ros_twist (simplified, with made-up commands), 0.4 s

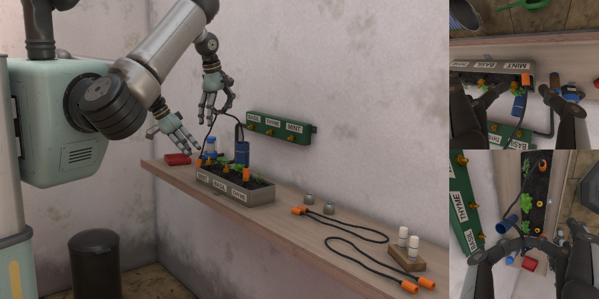R 649 -51 1094, 26 -7 -96, -95 18 -27, 0, tips 0 -10 130, 23 77 145, 0 6 133, -23 77 145. L 613 90 947, 38 -34 -86, 47 87 -14, 49, tips 0 34 145, 23 -103 129, 0 -33 147, -23 -96 135. Base. Camera -482 -989 1349, 75 61 -25, 64 -77 1

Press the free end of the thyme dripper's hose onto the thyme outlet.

right_twist: {linear: {x: 0.000, y: 0.000, z: 0.000}, angular: {x: 0.00, y: 0.00, z: 0.00}}
right_gripper: {position: 0.000}
right_thumb: {thumb_x: 0.000, thumb_y: 0.000, thumb_z: 0.000}
right_index: {index_x: 0.000, index_y: 0.000, index_z: 0.000}
right_middle: {middle_x: 0.000, middle_y: 0.000, middle_z: 0.000}
right_ring: {ring_x: 0.000, ring_y: 0.000, ring_z: 0.000}
left_twist: {linear: {x: 0.018, y: -0.004, z: -0.018}, angular: {x: -0.10, y: 0.09, z: -0.02}}
left_gripper: {position: 0.039}
left_thumb: {thumb_x: 0.000, thumb_y: -0.013, thumb_z: 0.000}
left_index: {index_x: 0.000, index_y: 0.000, index_z: 0.000}
left_middle: {middle_x: 0.000, middle_y: 0.014, middle_z: -0.001}
left_ring: {ring_x: 0.000, ring_y: -0.007, ring_z: -0.006}
cmd_vel: {linear: {x: 0.000, y: 0.000}, angular: {z: 0.000}}
